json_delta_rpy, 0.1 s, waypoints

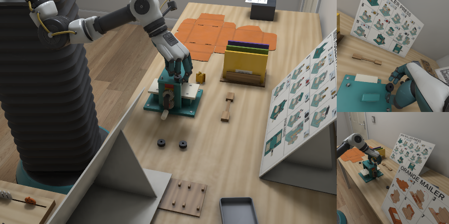R 540 -411 138, 1 1 -100, 77 -64 0, 30, tips 15 24 124, 24 69 126, 6 70 125, -10 40 66, -21 39 59. Base. Camera 521 -1348 720, -1 79 -61, 100 0 -1

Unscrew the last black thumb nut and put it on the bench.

{"arm": {"position": {"x": -0.3, "y": 0.8, "z": -0.3}, "rotation": {"roll": -0.2, "pitch": 0.5, "yaw": -28.0}, "grip": 0.33, "thumb": {"thumb_x": 0.4, "thumb_y": 0.4, "thumb_z": 0.1}, "index": {"index_x": 0.0, "index_y": -0.1, "index_z": 0.0}, "middle": {"middle_x": 0.0, "middle_y": 0.1, "middle_z": 0.0}, "ring": {"ring_x": -0.2, "ring_y": -0.1, "ring_z": -0.6}, "little": {"little_x": 0.3, "little_y": 0.0, "little_z": 0.0}}, "base": {"forward": -0.2, "left": 0.0, "turn_left": 0.0}}
